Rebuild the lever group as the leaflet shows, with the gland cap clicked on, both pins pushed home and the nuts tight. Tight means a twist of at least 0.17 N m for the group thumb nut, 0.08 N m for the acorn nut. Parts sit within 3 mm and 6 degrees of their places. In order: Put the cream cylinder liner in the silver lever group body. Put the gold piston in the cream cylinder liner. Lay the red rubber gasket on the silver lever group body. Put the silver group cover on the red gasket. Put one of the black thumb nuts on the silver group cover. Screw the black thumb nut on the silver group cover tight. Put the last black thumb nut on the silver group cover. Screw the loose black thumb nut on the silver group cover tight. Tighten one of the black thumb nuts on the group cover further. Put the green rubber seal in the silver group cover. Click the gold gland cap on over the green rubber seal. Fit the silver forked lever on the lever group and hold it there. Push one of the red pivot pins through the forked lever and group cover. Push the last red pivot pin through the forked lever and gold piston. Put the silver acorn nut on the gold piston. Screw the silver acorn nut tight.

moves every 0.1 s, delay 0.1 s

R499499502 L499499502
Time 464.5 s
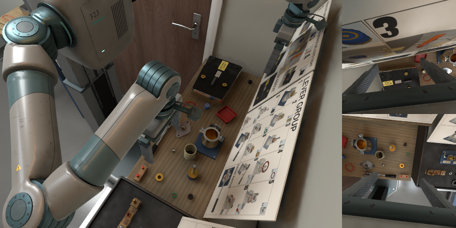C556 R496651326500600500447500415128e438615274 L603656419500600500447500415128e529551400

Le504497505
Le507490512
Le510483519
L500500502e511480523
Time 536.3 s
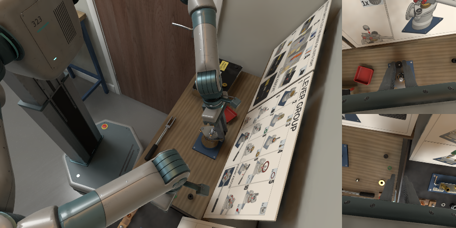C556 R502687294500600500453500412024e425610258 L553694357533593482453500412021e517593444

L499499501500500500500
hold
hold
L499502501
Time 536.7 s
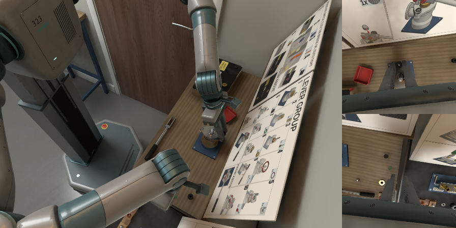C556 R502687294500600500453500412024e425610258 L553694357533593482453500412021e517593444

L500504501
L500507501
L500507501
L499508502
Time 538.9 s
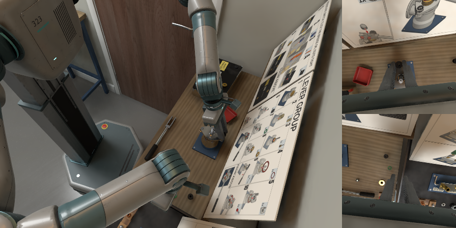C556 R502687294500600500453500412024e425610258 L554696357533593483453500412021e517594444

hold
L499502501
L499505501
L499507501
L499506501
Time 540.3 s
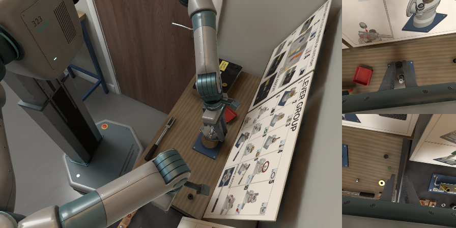C556 R502687294500600500453500412024e425610258 L554696357533593483453500412021e517594444

hold
L499498501
hold
hold
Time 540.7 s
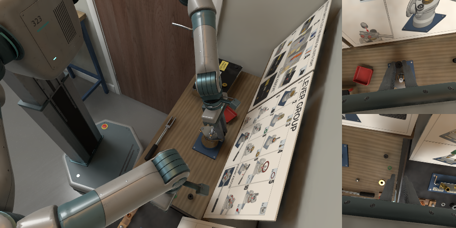C556 R502687294500600500453500412024e425610258 L554696357533593483453500412021e517594444

L499498501
L499498501
L499498501
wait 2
L499502501
L499505501
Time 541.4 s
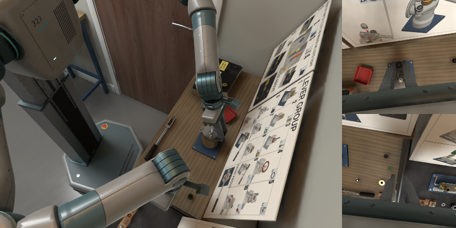C556 R502687294500600500453500412024e425610258 L554695357533593483453500412021e517593444

L499507501
L499507501
L499505502
hold
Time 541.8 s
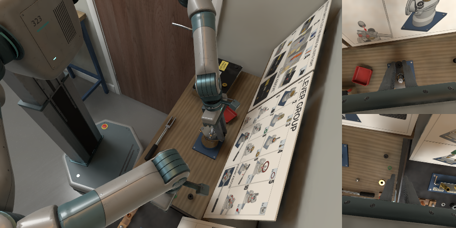C556 R501686294500600500453500412024e425610258 L553697357533593482453500412021e517595443

hold
hold
hold
hold
L500499501500500500515
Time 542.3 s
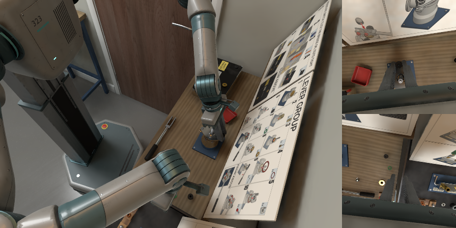C556 R502687294500600500453500412024e425610258 L553698357533593483453500412021e517596443

L500499501500500500507
hold
hold
hold
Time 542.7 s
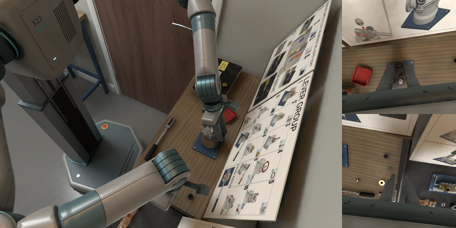C556 R502687294500600500453500412024e425610258 L554698357533593483453500412028e517596443

hold
L499498502502500504500
L500499502506500510500
L500499501509500517500
L499499501511500521500
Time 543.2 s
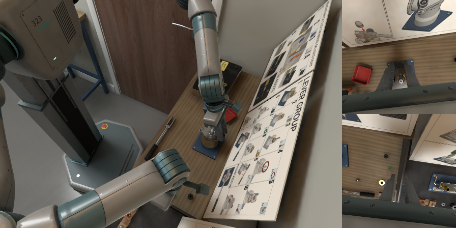C556 R502686294500600500453500412024e425610258 L554698357527595486453501412028e517596442

L497498500508490520500
L496498500502471515500e490512474
L497498501498452508500
L498498502496441504500
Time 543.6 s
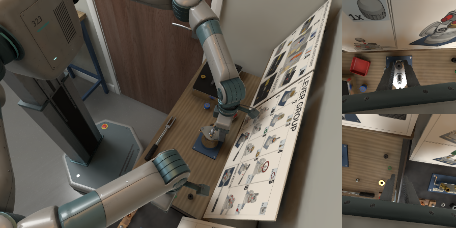C556 R502687294500600500453500412024e425610258 L553698357508600496476498403028e513601433

L499498502495437502500
L499499502495437502500e498499495
L499499501495437502500
L500499501495437503500
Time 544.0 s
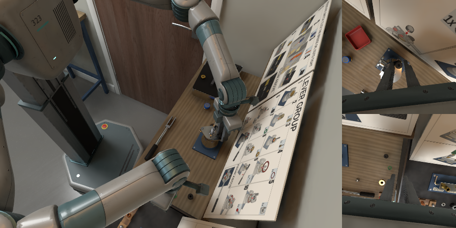C556 R502687294500600500453500412024e425610258 L553698357508600496537494407028e513601432

L499499501495436503500e497499496
L499498502495436503500
L498498502495436502500
L499498502495437502500e498497495
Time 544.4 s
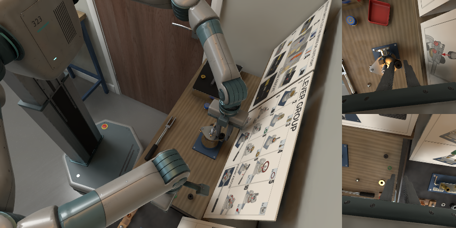C556 R502687294500600500453500412024e425610258 L554698357507600496589492454028e513599431

L499499501496447502500
L499499501497466501500
hold
hold
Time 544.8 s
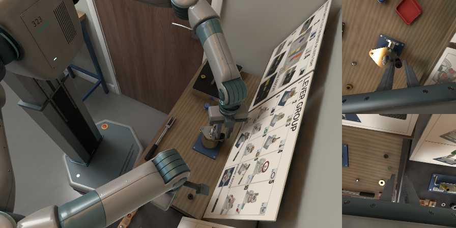C556 R502687294500600500453500412024e425611258 L553698357507600496599493507028e513598431

hold
hold
L499499501500500500491
hold
L500499501500500500491
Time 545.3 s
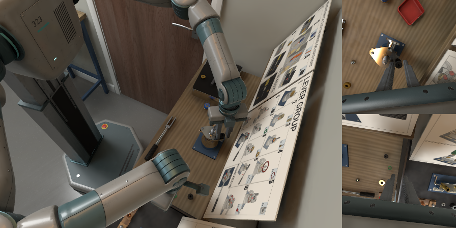C556 R502687294500600500453500412024e425611258 L553698357507600496599493509021e513598431

hold
hold
hold
hold
L500500501500504499500
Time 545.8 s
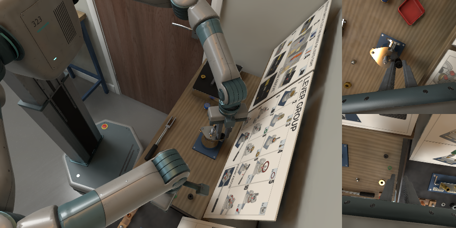C556 R502687294500600500453500412024e425611258 L553698357507600496599493510021e513598430

L500500501501523498500
L500500501503545498500
L500500501504563497500e499507499
L500500501505571496500
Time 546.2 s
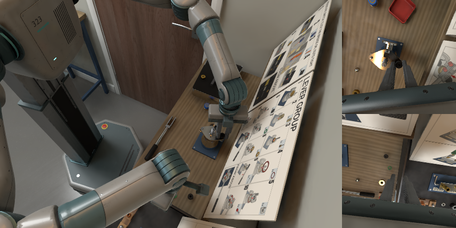C556 R502687294500600500453500412024e425611258 L553698357506600496598493481021e513599431

L500500501505574496500
L500500501505574495500
L501500501505574496500e499508499
L501500501505574496500
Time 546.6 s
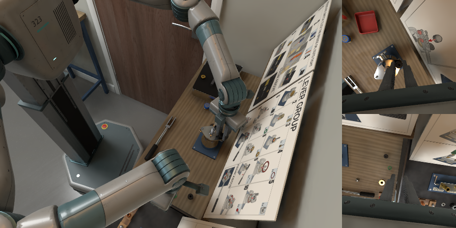C556 R501687294500600500453500412024e425611258 L553698357507600496554493416021e513600432

L501500501505574497500e498505498
L501499501505574496500
L501499501505575496500
L501499501505575496500e499505498
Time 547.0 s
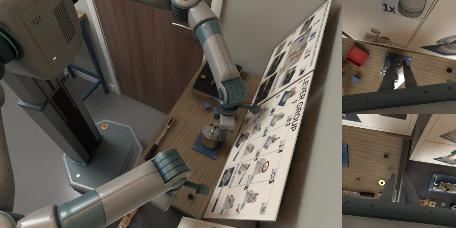C556 R502687294500600500453500412024e425610258 L553698357507600496475498403021e513601432

L501499500506575496500
L501499500506574496500
L501499500506574495500
L500499500505574495500e499503498
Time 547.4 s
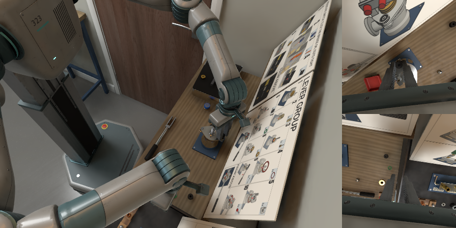C556 R502687294500600500453500412024e425610258 L553698357506600496412504453021e513603433

L500499500505574495500
L500499500505575495500
L500499500505575495500e499505497
L500499500504575496500
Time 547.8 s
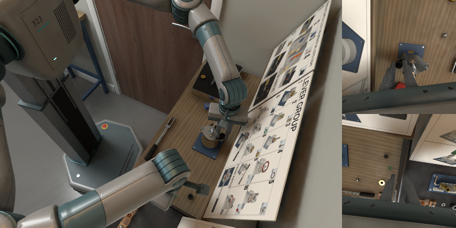C556 R502687294500600500453500412024e425611258 L553698357507600497406507533021e513604433

L500499500504574496500e499502499
L500498500504574496500
L500498500505574496500
L500498500505575496500
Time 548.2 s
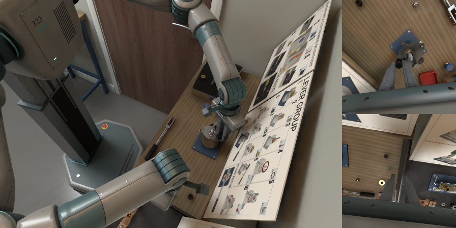C556 R502686294500600500453500412024e425610258 L553698357507600496461507592021e514604434

L500498500505575496500e499504495
L500498500505575497500
L499498501505574496500
L499498501505570496500e499503496
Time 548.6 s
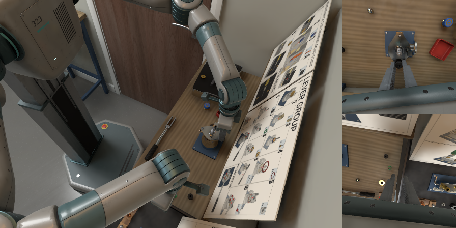C556 R502687294500600500453500412024e425610258 L553699357507600496542501591021e514605434

L500498501504551497500
L500498501503529498500
hold
hold
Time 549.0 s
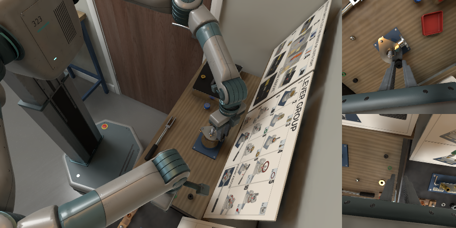C556 R502687294500600500453500412024e425610258 L553698357506600496583497556021e514606434

hold
hold
L500498501500500499514
L500498501500500499507
hold
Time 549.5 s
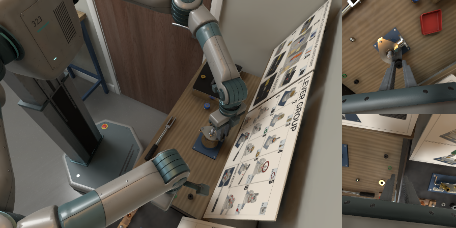C556 R502687294500600500453500412024e425610258 L553698357506600496584497555021e514606434

hold
L498499502499487500500
L499499502497466501500
L499499502496445502500e498500496
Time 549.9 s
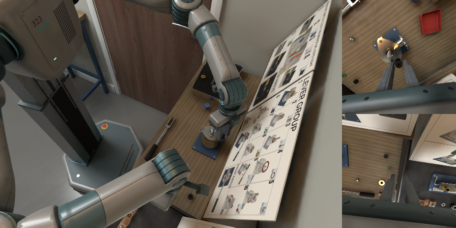C556 R502687294500600500453500412024e425610258 L554698357507600496582496557028e514605434

L499499501495433502500
L499498501495428503500
L498498501494427503500e499501496
L499499502494426503500
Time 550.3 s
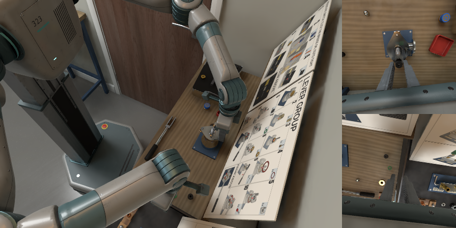C556 R502687294500600500453500412024e425610258 L554698357507600496530501595028e514605434

L499499502494427503500
L499499502494427503500e499499495
L499499501495427503500
L499498501495426503500
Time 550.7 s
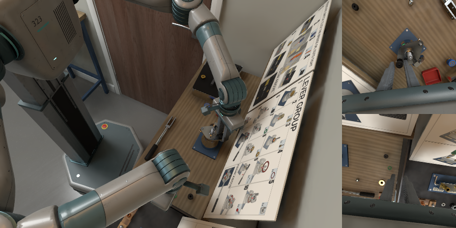C556 R502687294500600500453500412024e425610258 L553698357507600495451508587028e514605434

L499499501495426503500
L499499502494426503500e499500495
L499499502494427503500
L499498502494427503500
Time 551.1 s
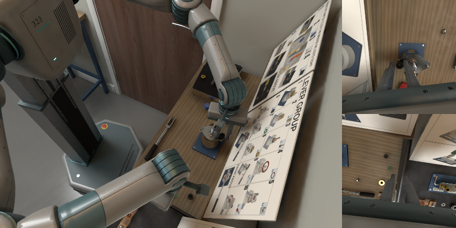C556 R502687294500600500453500412024e425611258 L553698357508600496403508522028e514604433

L498498501494427503500e498499495
L499499502495427503500
L499499502495427503500
L499499502495426503500e497500494
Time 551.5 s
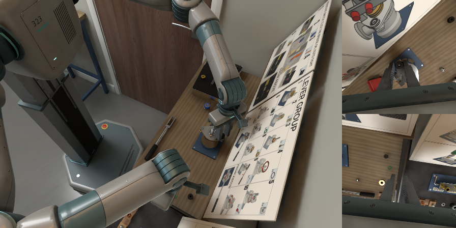C556 R502686294500600500453500412024e425610258 L554698357508600496418504444028e514602433

L499499502494426503500
L499498501494426503500
L499498501494427503500e498500495
L499498502494427503500
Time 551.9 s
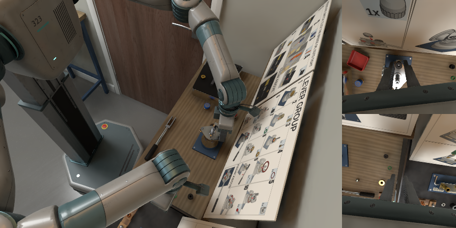C556 R502687294500600500453500412024e425610258 L553698357508600496486497401028e513602433

L499499502494427503500e498497495
L499499501494427503500
L499499501494427503500
L499499501494427503500e498499493
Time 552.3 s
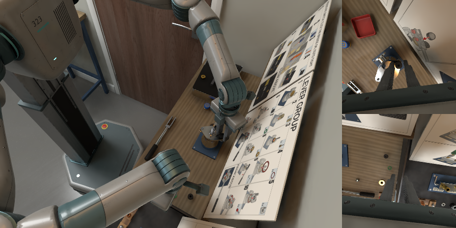C556 R502687294500600500453500412024e425610258 L554698357508600496562492422028e513600432

L498499501494427503500
L498499502495439502500
L499498501497460501500
hold
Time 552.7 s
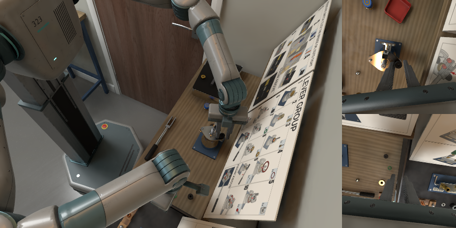C556 R502687294500600500453500412024e425611258 L553698357508600496599492491028e513599431

hold
L499499502
hold
L499499502500500500491
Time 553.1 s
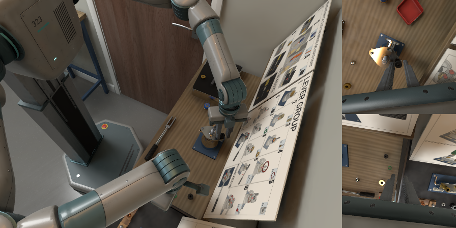C556 R502687294500600500453500412024e425611258 L554698357508600496599493508028e513598431

hold
L500499502500500500491
hold
hold
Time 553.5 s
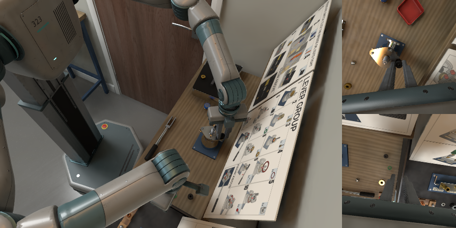C556 R501687294500600500453500412024e425611258 L553698357507600496599493508021e513599431

hold
L500499502501523499500e499503496
L500499502503546498500
L500499502505565497500
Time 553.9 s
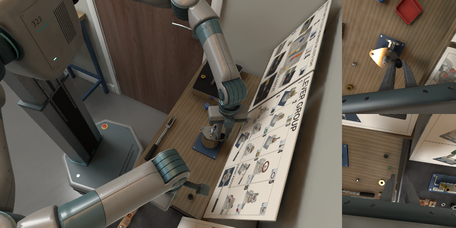C556 R502687294500600500453500412024e425611258 L553698357507600496600493497021e513599431

L500499502505572496500e499507499
L500499502505574495500
L501499501505574496500
L501499501505574496500e498506498
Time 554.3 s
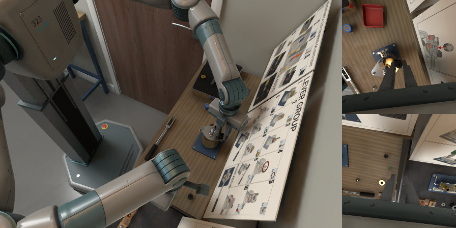C556 R502686294500600500453500412024e425610258 L553698357507600496568493427021e513600432

L501499501505574496500
L501499501505574496500
L501498501505574496500
L501498501505574496500e499505499
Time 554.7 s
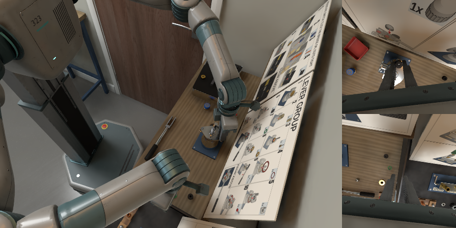C556 R502687294500600500453500412024e425610258 L553698357507600496493497400021e513601432

L501498501505574496500
L501498500505574496500
L501498500506574495500e498504496
L501498500506574495500
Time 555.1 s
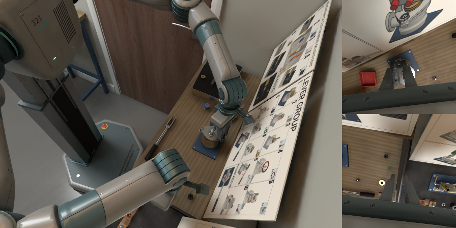C556 R502687294500600500453500412024e425610258 L553698357506600496422502438020e514603433

L501498500505574495500
L500498500505574495500e499504498
L500499500505574495500
L500499500505574495500e498502498
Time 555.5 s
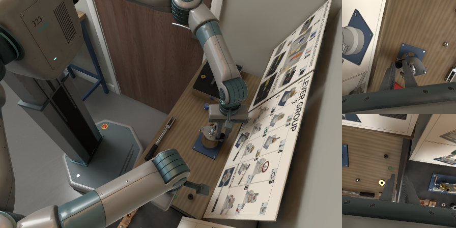C556 R502687294500600500453500412024e425610258 L553698357506600496401507515021e514604433

L500499500505574495500
L500498500504574496500e499502498
L500498500504574496500
L500498500504574496500
